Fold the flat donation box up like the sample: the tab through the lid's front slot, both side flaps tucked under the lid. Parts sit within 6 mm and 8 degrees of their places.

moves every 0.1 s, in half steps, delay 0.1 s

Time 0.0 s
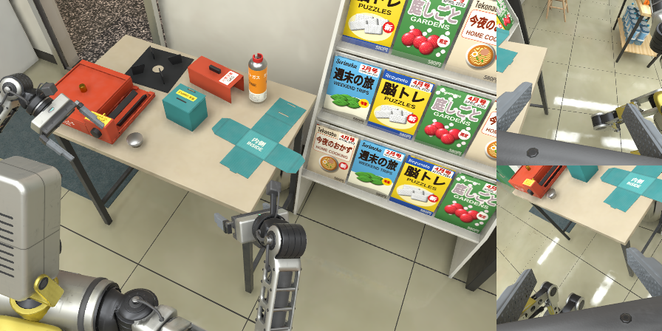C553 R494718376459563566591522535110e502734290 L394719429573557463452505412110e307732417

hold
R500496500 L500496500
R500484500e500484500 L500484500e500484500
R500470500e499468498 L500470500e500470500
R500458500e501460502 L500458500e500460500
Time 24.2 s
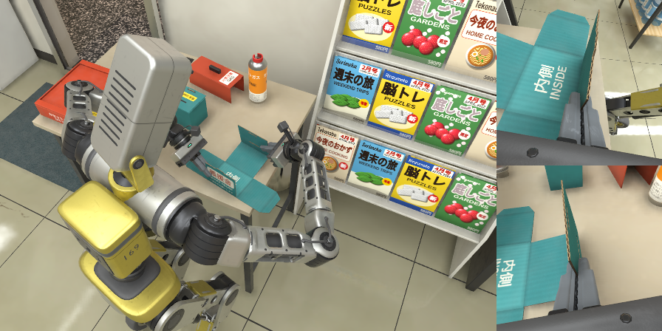C553 R509775472440555558558481579001e542750368 L468782448562564455441500419001e365738494

R484474480531498477500
R481476477529498479500
R480480475529498479500
R477482472529498479500
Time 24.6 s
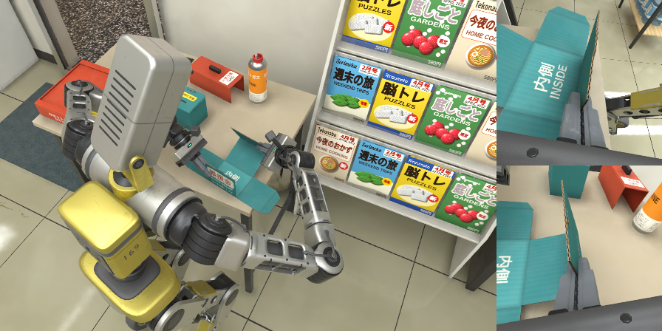C553 R506769467449550570552453571001e543750358 L468782448562564454441499419001e365738494

R479484471529498479500
R479488471529498479500
R480490472529498479500
R479492471529498479500
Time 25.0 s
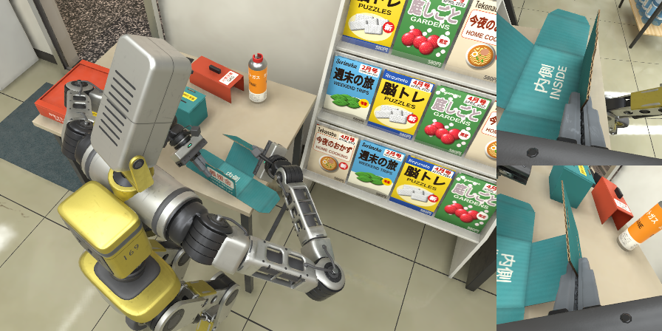C553 R501766461457540581542430558001e542750347 L468782448562564455441499419001e365738494

R477494469531498477500
R477498469531498477500
R477500469529498479500
R477502469529498479500
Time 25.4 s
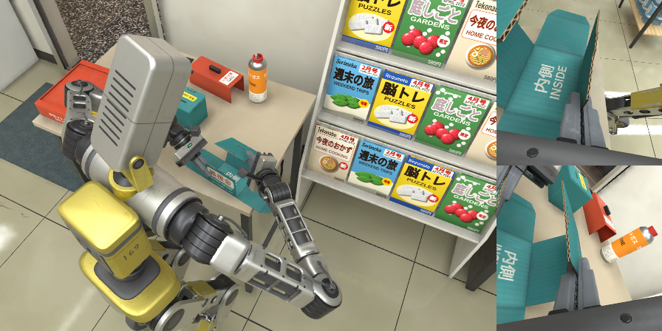C553 R497764455463528589528413539001e539751337 L468782448562564455441499419001e365738494

R477506469531498477500
R477510469531498477500
R480512472529498479500
R486508483518498488500
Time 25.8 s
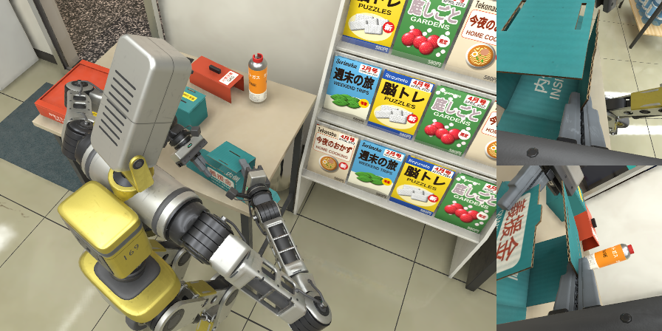C553 R492765448466513593513402518001e532756328 L468782448562564455441500419001e365738494

hold
R500502500
hold
hold
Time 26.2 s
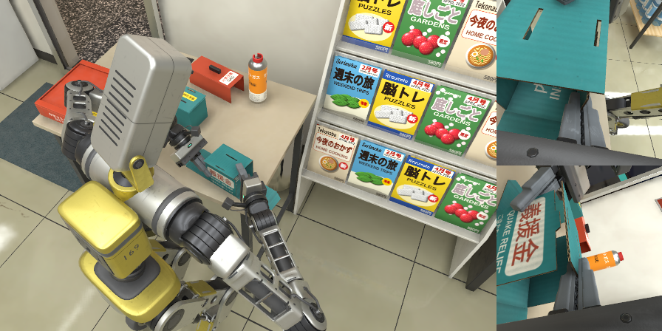C553 R490766446466507594507401510001e530756326 L468782448562564455441500419001e365738494

R500502500505500496500
R500506500511500491500
R500506500511500491500
R500506500509500492500
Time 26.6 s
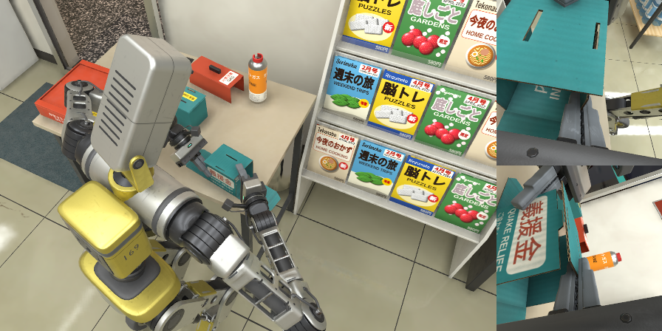C553 R490767446466504594504400506001e530757326 L468782448562564455441500419001e365738494

R500506500509500492500
R500506500509500492500
hold
hold
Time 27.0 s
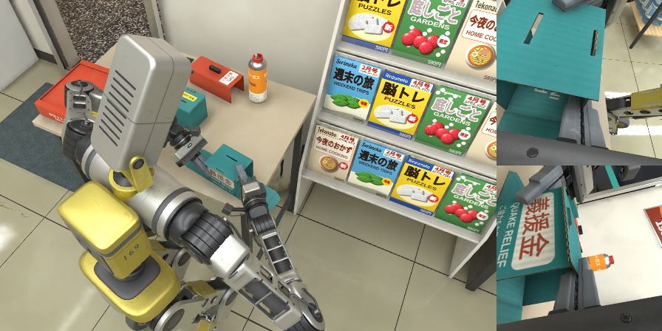C553 R490768446466499594499400499001e529758326 L468782448562564455441500419001e365738494

L501502502500500500513
hold
hold
hold
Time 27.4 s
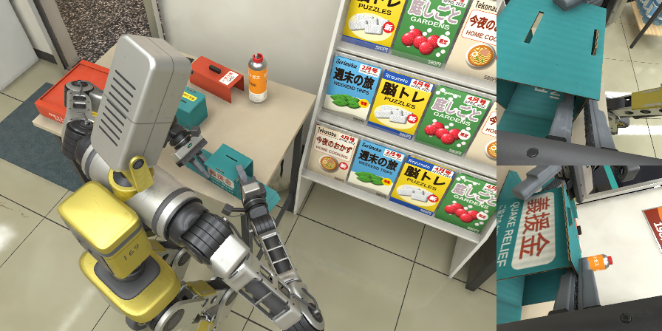C553 R490768446466499594498400498001e529758326 L468782448562564455441500419014e365738494

L495498504499500498507
L472492520
L452488539501500502528
L452492552508500509500
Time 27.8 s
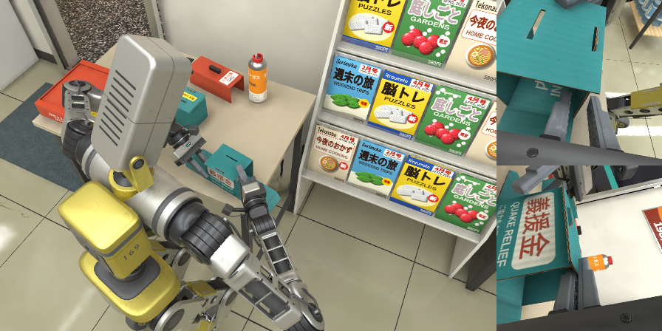C553 R490768446466499594499400498001e529758326 L465781450562564455441500419021e362736493

L466500556512500518529
L479506556516500523500
L484510557519500526530
L487512557520500528500
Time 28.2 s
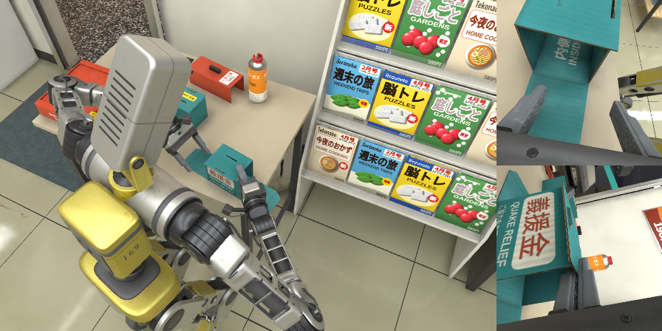C553 R490768446466499594498400498001e529758326 L457781461554574460442500419078e356730492

L489510553517500524500e525488515
L494506533511500514500
L499502511505500506500
L500500500
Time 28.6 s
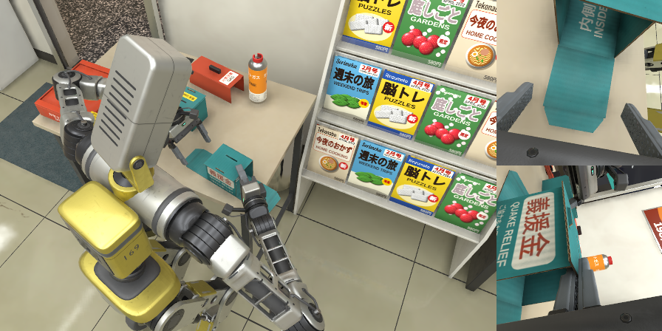C553 R490768446466499594499400498001e529758326 L455783472541586470441500419108e360728494

hold
hold
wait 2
L499500498
hold
